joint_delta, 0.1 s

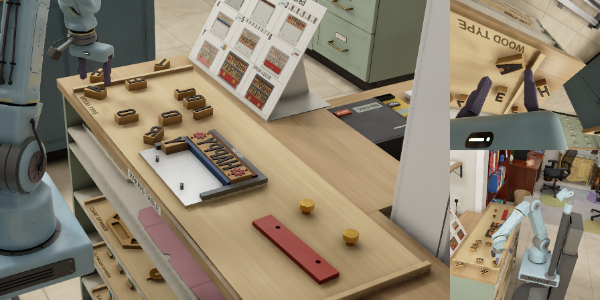R joints -44 20 9 112 -19 58 4, 338 341 61, 0 0 -100, -58 81 0, 60. Torso joints 396. Camera -199 -1320 860, 43 75 -51, 88 -48 3

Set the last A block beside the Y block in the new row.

R492503490502505494499500
